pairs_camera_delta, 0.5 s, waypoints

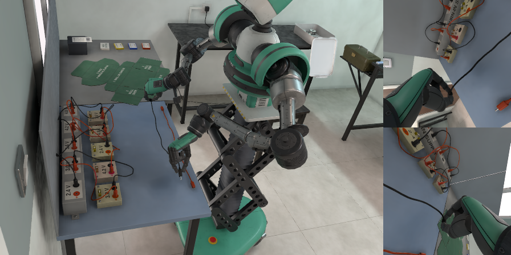R -187 -131 1603, -24 39 89, -97 -7 -24, 2, tips 15 35 124, 16 58 126, 6 44 65, -10 42 58, -22 41 52. L -43 148 1242, 4 99 11, 98 -6 20, 2, tips 15 -33 124, 16 -56 125, 7 -45 64, -10 -41 58, -22 -41 52. Base. Camera 972, 12 -81 -58

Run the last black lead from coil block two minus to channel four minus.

R: position x=-94 y=-18 z=-76 rotation rx=-20.7 ry=+2.0 rz=+1.5 grip=-2 thumb thumb_x=+0 thumb_y=+7 thumb_z=-2 index index_x=+0 index_y=-7 index_z=-3 middle middle_x=+0 middle_y=-1 middle_z=+2 ring ring_x=+0 ring_y=+0 ring_z=+1 little little_x=+0 little_y=+0 little_z=+1 | L: position x=-79 y=-64 z=-11 rotation rx=+19.6 ry=+3.5 rz=+4.8 grip=-1 thumb thumb_x=+0 thumb_y=-4 thumb_z=-1 index index_x=+0 index_y=+4 index_z=-2 middle middle_x=+0 middle_y=+0 middle_z=+1 ring ring_x=+0 ring_y=+0 ring_z=+0 little little_x=+0 little_y=+0 little_z=+1 | base forward=+0 left=+0 turn_left=-0.1
